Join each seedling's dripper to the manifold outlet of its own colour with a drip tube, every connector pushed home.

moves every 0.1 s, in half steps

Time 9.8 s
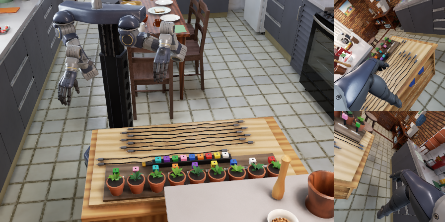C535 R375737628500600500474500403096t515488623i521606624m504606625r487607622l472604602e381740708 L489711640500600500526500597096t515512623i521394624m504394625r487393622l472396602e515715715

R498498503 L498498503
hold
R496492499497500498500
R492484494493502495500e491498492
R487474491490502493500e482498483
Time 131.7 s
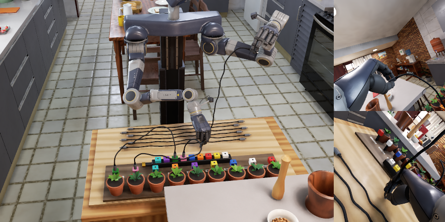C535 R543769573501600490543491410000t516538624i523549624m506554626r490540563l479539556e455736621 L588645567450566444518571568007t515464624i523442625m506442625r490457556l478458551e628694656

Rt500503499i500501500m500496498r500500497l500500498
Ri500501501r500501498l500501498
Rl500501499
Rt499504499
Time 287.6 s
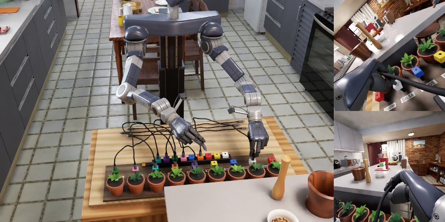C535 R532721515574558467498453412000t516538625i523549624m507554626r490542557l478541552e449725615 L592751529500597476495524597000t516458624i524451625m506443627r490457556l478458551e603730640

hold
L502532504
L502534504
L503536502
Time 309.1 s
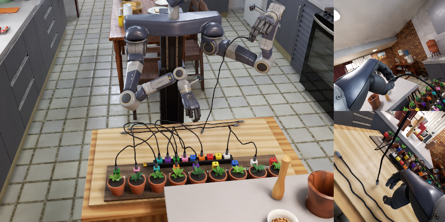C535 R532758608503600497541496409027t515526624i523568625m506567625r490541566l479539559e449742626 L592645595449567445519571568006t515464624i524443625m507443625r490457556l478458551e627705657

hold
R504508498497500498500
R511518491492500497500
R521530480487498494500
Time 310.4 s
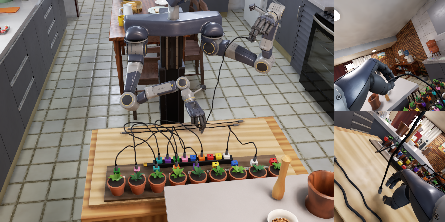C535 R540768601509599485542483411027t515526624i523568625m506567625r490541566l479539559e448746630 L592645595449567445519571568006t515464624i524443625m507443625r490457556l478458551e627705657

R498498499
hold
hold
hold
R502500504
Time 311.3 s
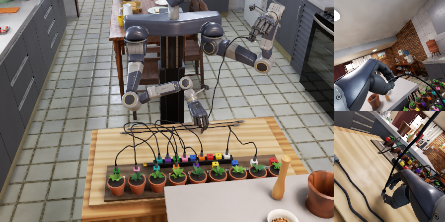C535 R544769602508599487543485411022t515529624i523566625m506566625r490540566l479539559e451745628 L592645595449567445519571568006t515464624i524443625m507443625r490457556l478458551e627705657

R516504508t500499501i500499501l500500501
R510502507t500502500m500499500l500500499
R505500506t500499500l500500501
hold
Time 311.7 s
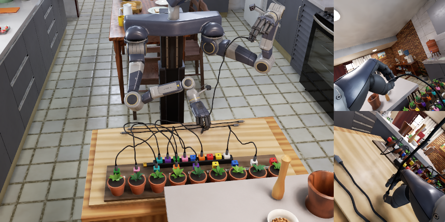C535 R546769603508599487543485411021t515529624i523565626m506565625r490540566l479539559e454744628 L592645595449567445519571568006t515464624i524443625m507443625r490457556l478458551e627705657

Lt503484494m499508496
Rt500504500i500495500m500497500
Ri500494500m500496500
Rt500505500i500494499m500496500
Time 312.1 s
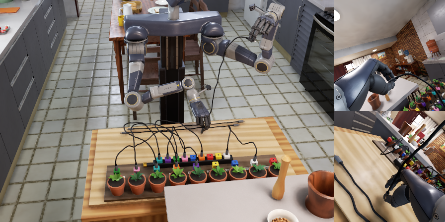C535 R546769603508599487542485411014t515532624i523560626m506562625r490540566l479539560e455744628 L592645595449567445519571568006t515464624i524443625m506443625r490457556l478458551e627705657

Rt500504500i500494499m500496500
Rt500504500i500495500m500496500
Rt500504500i500496500m500496500
Rt500504500i500496500m500495500
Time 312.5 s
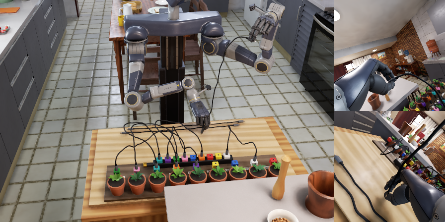C535 R546769603508599487542485411004t515537624i524554625m506557625r490540566l479539560e454744628 L592645595449567445519571568006t515464624i524443625m506443625r490457556l478458551e627705657

Rt500504500i500495500m500495500
Rt500501500i500497500m501500500
Rt500506498i499498499m500497499l500500499
Rt500510497i499497499m500495498r500500497l501500497
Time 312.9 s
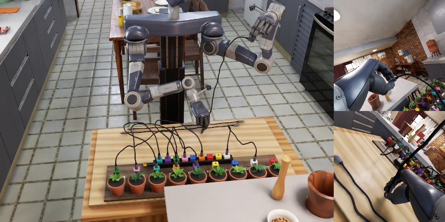C535 R546769603508599487542485411000t516538624i523551625m507556626r490540566l479539559e455744628 L592645595449567445519571568006t515464624i524443625m506443625r490457556l478458551e627705657

hold
Rr500500497l501500497
Rt500506498i500499499m499496498r500500497l500500498
Rl500500498
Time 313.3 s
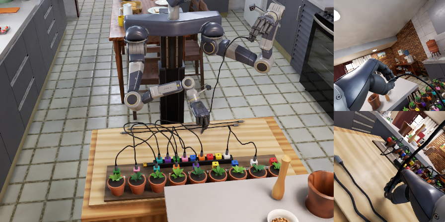C535 R546769603508599487542485411000t515539624i523551625m507556626r491540561l479539556e455744628 L592645595449567445519571568006t515464624i524443625m506443625r490457556l478458551e627705657

Rr499501499l500501498
Rt500505499l500501499
Rr500502500
hold
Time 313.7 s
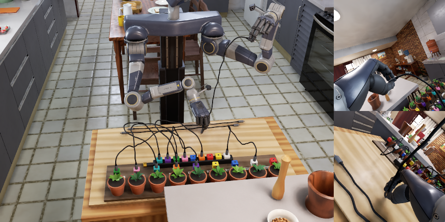C535 R546769603508599487542485411000t516539625i523551625m506556626r490541561l479540555e455744628 L592645595449567445519571568006t515464624i524443625m506443625r490457556l478458551e627705657

R497494501 L499506504502500501500
R497486501 L507518505505502503500
R494472501 L518540505509504504500
R486454500497500498500 L532564507514506505500
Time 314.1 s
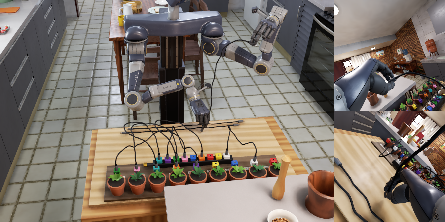C535 R546766603508599487542485411000t516539625i523551625m506556626r490542561l479540555e455744627 L594650596447568449519568571006t515464624i524443625m506443625r490457556l478458551e627708658

R473440496492500494500e479486488 L541580511518506505500
R458430491488500489500e462488491 L544586510522506507500
R449426490483498489500e452492499 L541590511522508507500
R445426489483498489500e450492502 L537592510523508506500
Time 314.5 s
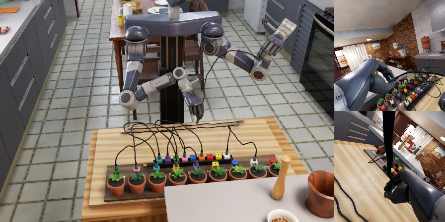C535 R537750600516596477542472413000t516539625i523551625m506556626r490542561l479540555e448741625 L604672598440572464519557580006t515464624i524443625m506443625r490457556l478458551e626720663

R447424488482498488500e452490503 L530594509524508507500
R455420488482498488500e460488499 L523598509524508507500
R466416489482498488500e473482494 L517600507523508509500
R477414491483498489500e485476487 L513600506523510509500
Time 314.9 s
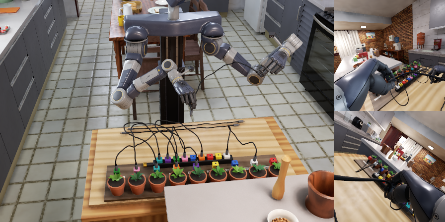C535 R529734597524591466540459418000t516539625i523551625m506556626r490542561l479540555e439739625 L609691600435573479521545587006t515464624i524443625m506443625r490457556l478458551e623729668

R481410492483498489500e491470482 L507600507524510507500e490532529
R484410492482498488500e495468479 L503602507524508507500e494528534
R488410492482498488500e499468477 L493600507523508506500e486532524
R495410494483498489500e506464477 L482598505523508506500e478536514
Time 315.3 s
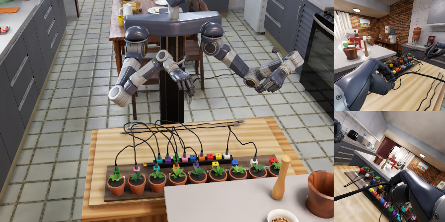C535 R526712594533582454536444426000t515539625i523551625m506556626r490542561l479540555e438732621 L609716602429570498526528593006t515464624i524443625m506443625r490457556l478458551e620737674

R505410493482498488500e515460474 L474598502524508507500t501484494e475534512
R513412495482498488500e521458473 L472600502524508507500e484526520
R519412494483500489500e525458474 L468598505522508507500e484526520
R521412495483498489500e529458476 L463594504520506506500e474530514
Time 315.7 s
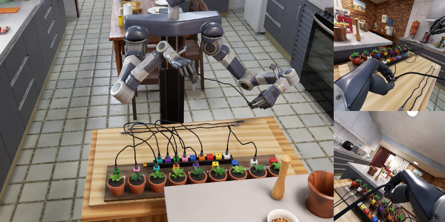C535 R530692592540573444532432434000t515539625i523551625m506556626r490542561l479540555e442722615 L603738603425565515530513595006t515464624i524443625m506443625r490457556l478458551e616744678

R525414495483498489500e530456477 L453590505517506504500e467536506
R529416496486498488500e535454478 L443586502514506505500e463538509
R537418496488500489500e542450480 L436582502512504503500e459536511
R544422496490500493500e550446483 L436580502511504502500e457534510
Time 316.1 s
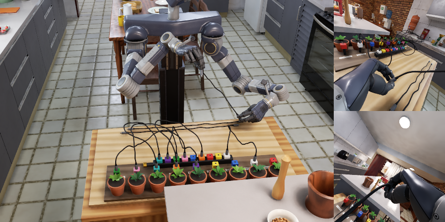C535 R538674590546564438527424441000t515539625i523551625m506556626r490542561l479540555e450711610 L590757603424560524533504594006t515464624i524443625m506443625r490457556l478458551e607752680

R547422498492500494500e552446487 L442576504508504503500e460530509
R549424499492500494500e552446492 L450568502508502503500e468524507
R547426498492500494500e551450496 L464554502
R543432498492498494500t500506498r499500499e543454500 L479540503503500499500
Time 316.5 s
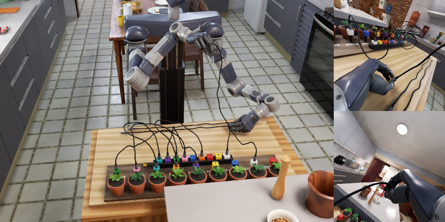C535 R548660589547560435525420445000t515539625i523551625m506556626r490542561l479540555e462699608 L582770604423557528535501594006t515464624i524443625m506443625r490457556l478458551e600757682

R534446499493498495500 L492528502
R522464500i500498500 L496516502
R509476501t500506498m500495498l500500499 L499506502t501492498i499504499m500504499
R501484503r500500499 Lt500499500i500501500m500501500
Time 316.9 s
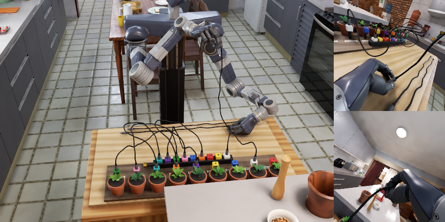C535 R554651589549557434524419447000t515539625i524550625m506556626r490541560l478540554e468693608 L581774604423557528535500594007t515465624i524443625m506443625r490457556l478458551e599758682

R498488503498500499500 L499496502499500497500t500501500i500499500m500499500
L500492500497502493500t500502500i500497500m500497500
R496498502 L504486498494502484500t500500499i500499500m500499500
R496500502 L505480496491502474500t500507500i500492500m500492500r500502504l500501501
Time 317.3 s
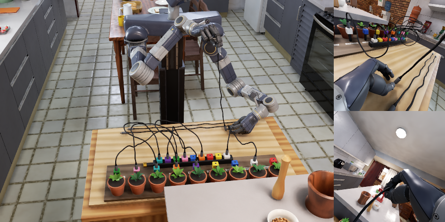C535 R554650589549557434524418448000t515539625i524550625m507556626r490541559l478540554e468692608 L582773603429564527536500593011t515467624i524441625m506440625r490457556l478458551e600757682

L505478496487502469500i500492500m500492500r500501504l501502505
L504480498486502467500r500502507l500502504
L501482498488502465500l501501506
L498486499488502465500t500501500r500501505
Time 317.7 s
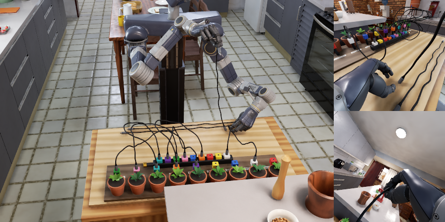C535 R554650589549557434524418448000t515539625i524550625m507556626r490541559l478540554e468692608 L584770602448583521537499593025t515473624i524433625m506433625r490460564l478461557e601757682

L494490501486504467500r500500502l501500503
L493492503486504467500r500500502
L492494502486504467500l500500501
L493494503486502467500e500500510
